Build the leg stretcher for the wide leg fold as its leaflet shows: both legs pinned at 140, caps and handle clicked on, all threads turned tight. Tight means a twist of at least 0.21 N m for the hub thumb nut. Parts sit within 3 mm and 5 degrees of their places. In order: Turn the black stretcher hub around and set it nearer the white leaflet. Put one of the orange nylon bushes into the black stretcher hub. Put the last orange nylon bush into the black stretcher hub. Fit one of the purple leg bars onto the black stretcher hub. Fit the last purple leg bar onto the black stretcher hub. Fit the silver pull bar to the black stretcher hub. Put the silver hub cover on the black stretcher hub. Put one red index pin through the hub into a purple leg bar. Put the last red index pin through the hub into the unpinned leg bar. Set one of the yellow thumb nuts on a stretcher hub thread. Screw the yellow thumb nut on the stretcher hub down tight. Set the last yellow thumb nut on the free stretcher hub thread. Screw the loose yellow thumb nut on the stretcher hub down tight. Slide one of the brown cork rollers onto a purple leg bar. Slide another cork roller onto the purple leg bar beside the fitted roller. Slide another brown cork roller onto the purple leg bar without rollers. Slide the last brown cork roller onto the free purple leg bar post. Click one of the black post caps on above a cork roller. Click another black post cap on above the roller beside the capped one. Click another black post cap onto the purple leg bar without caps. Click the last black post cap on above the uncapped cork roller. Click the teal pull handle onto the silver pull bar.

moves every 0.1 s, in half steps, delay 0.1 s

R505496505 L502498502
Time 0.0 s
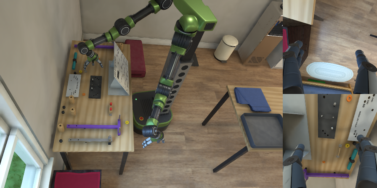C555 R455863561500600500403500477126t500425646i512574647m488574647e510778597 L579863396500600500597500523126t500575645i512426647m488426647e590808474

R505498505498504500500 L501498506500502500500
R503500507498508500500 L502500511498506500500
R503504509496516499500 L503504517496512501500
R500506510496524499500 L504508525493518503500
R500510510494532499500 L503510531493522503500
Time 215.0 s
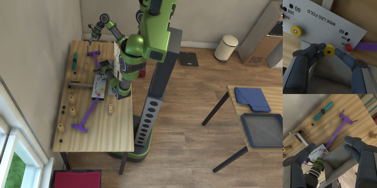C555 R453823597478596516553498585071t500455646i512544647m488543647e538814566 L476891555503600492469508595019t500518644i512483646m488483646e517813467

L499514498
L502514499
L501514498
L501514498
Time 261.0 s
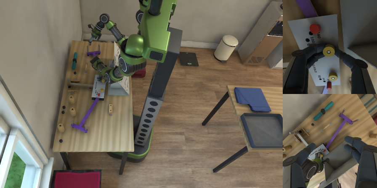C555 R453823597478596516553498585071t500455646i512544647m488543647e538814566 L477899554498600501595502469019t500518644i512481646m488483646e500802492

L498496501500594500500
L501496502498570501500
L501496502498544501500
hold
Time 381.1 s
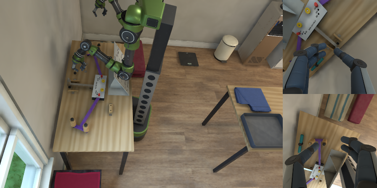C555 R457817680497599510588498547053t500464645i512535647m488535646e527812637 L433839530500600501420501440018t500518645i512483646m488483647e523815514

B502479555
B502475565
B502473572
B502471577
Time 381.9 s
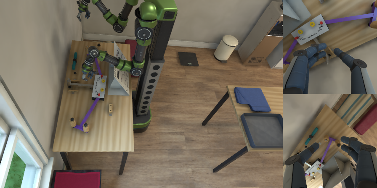C555 R422817658493599508565498576053t500464645i512535647m488535646e503812643 L453839510500600501446500416018t500518645i512483646m488483647e543815527

L502500498 B502483547
B501487534
B500493519
hold
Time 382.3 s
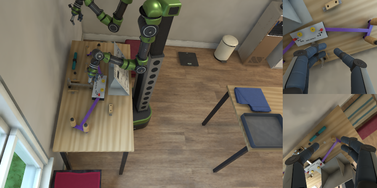C555 R410818646492599507554498584053t500464645i512535647m488535646e493812643 L463839504500600501459500409018t500518645i512483646m488483647e550815533

hold
hold
hold
hold
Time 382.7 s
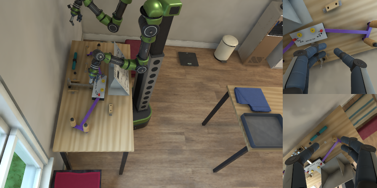C555 R410817644492599507553498585053t500464645i512535647m488535646e492812643 L464839503499600501460500408018t500518645i512483646m488483647e550815534

hold
hold
hold
hold
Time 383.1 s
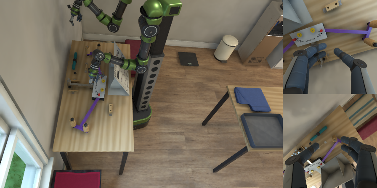C555 R410818644492599507553498585053t500464645i512535647m488535646e492812643 L463839503500600501460500408018t500518645i512483646m488483647e550815534

hold
R512514486
R520534470500502498500
R532564446499504498500
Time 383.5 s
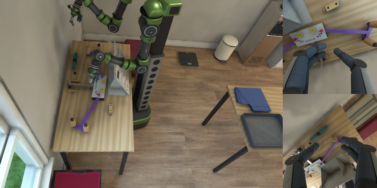C555 R410818644492599507553498585053t500464645i512535647m488535646e493812643 L464839503500600501460500408018t500518645i512483646m488483647e550815534

R544586427499506498500
R553608406499508496500
R556622395499510496500
R550634387499510496500
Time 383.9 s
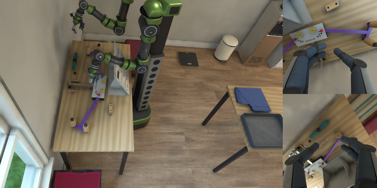C555 R417832632495600507556497583053t500464645i512535647m488535646e504814639 L464839503500600501460500408018t500518645i512483646m488483647e550815534

R540640384497510495500
R526642383497510495500
R511644383497510495500
R491642382497510495500
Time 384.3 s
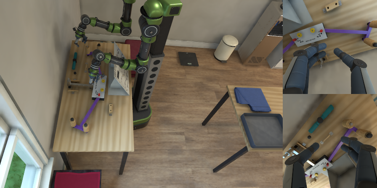C555 R422854614499600507560495580053t500464645i512535647m488535646e517815639 L464839503500600501460500408018t500518645i512483646m488483647e550815534

R475642382497510495500
R455638385497508497500
R444636389497508497500
R442626403497508497500
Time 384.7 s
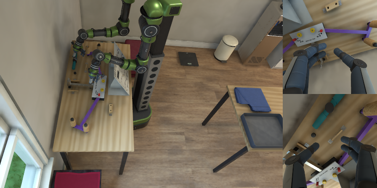C555 R418877595502600506564494577053t500464645i512535647m488535646e511815637 L464839503500600501460500408018t500518645i512483646m488483647e550815534

R449612417497508497500
R462592439
R472572458
R484550475498502501500
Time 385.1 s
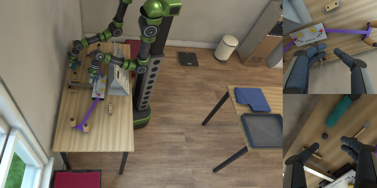C555 R411895582504600505566493574053t500464645i512535647m488535646e496812629 L463839503500600501460500408018t500518645i512483646m488483647e550815534

R489532485
R496518493
hold
hold
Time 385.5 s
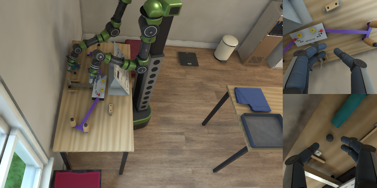C555 R409901580504600505567494574053t500464645i512535647m488535646e490811626 L464839503500600501460500408018t500518645i512483646m488483647e550815534

hold
hold
R500512502t500505500i500495500m500495500
R500526502500502500500
R500538502t500505500i500495500
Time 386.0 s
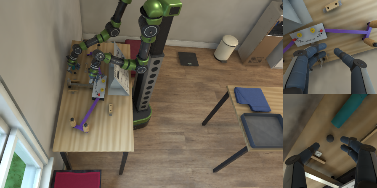C555 R409902580504600505567494574049t500467646i512533647m488533646e490810626 L464839503500600501460500408018t500518645i512483646m488483647e550815534

R501542502t500505500i500495500m500495500
R501538502t500505500i500495500m500495500
R501528502500500500500t500505500i500495500
Rt500505500i500495500m500495500
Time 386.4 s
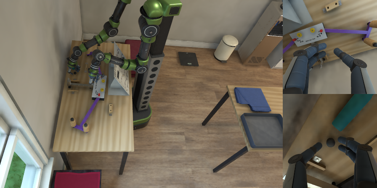C555 R409908580504600505568494573038t500473646i512527647m488528646e486809624 L464839503500600501460500408018t500518645i512483646m488483647e550815534

R504506501t500505500i500495500m500496500
Rt500505500i500495500m500496500
Rt500505500i500495500m500496500
Rt500505500i500495500m500496500
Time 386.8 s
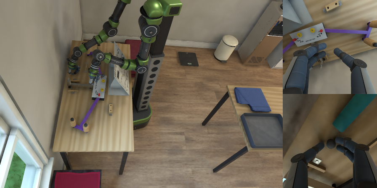C555 R409909580504600504568494573027t500478645i512521647m488523646e485809624 L464839503500600501460500408018t500518645i512483646m488483647e550815534

Rt500505500i500495500m500496500
Rt500505500i500495500m500496500
Rt500505500i500495500m500496500
Rt500500499i500499500m500496500
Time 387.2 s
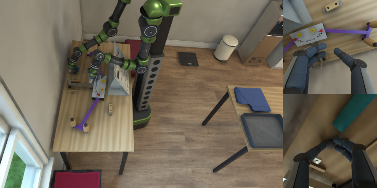C555 R409909580504600504568494573018t500483646i512517647m488518646e485809624 L464839503500600501460501408018t500518645i512483646m488483647e550815534

Rt500499499m500495500
Rt500506498i500495498m500497499
Rt500512496i500491497m500495498
Rt500516494i500488496m500492497
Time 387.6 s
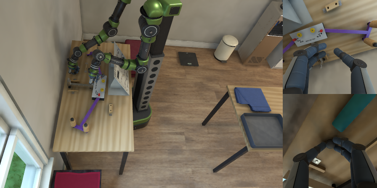C555 R409910580504600505568494573016t500483645i512516647m488516647e485809624 L464839503500600501460500408018t500518645i512483646m488483647e550815534

Rt500512495i500490496m500493497
Rt500511496m500492497
hold
R502494500t500511496i500489496
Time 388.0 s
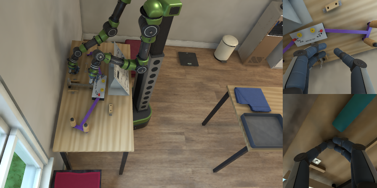C555 R409910580504600505568494573014t500485645i512516647m488517646e485809624 L464839503500600501460501408018t500518645i512483646m488483647e550815534

R501486502
R503470505
R505452512t500512496m500491497
R511432530i500488496
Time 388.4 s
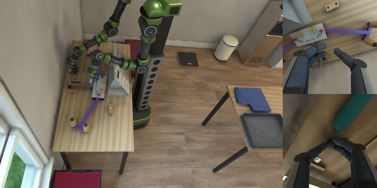C555 R409907580504600505568494573014t500485645i512515647m488517646e486809624 L464839503500600501460501408018t500518645i512483646m488483647e550815534

R521416555500500498500
R533408587t500512495m500490496
R544404617503500497500
R551408637
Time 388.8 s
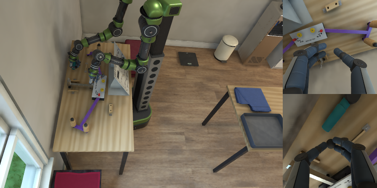C555 R412895589505600505568493573013t500486645i512515647m488517646e496812630 L464839503500600501460501408018t500518645i512483646m488483647e550815534

R556414651
R559422656503498497500
R561428658505498497500
R558438653
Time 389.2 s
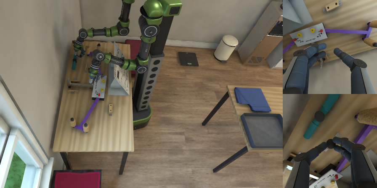C555 R420881612506600505567492574013t500486645i512516647m488517646e512815638 L464839503500600501460501408018t500518645i512483646m488483647e550815534

R553448640505500497500
R546462619
R536478594503500497500
R526492569
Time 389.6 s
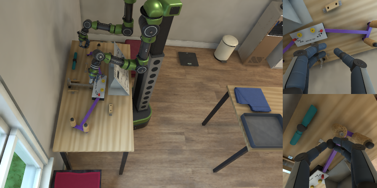C555 R428873634507600507567490574013t500486645i512516647m488517646e522814638 L464839503500600501460501408018t500518645i512483646m488483647e550815534

R516504543
R510508525502500499500
hold
hold
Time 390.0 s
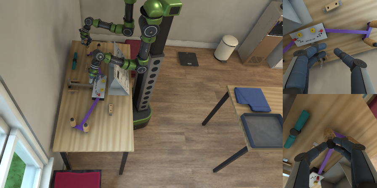C555 R430873641508599508567489574013t500486645i512516647m488517646e523814637 L464839503500600501460500408018t500518645i512483646m488483647e550815534

hold
hold
R502500499504500501500
R501500496506500501500
R501506496
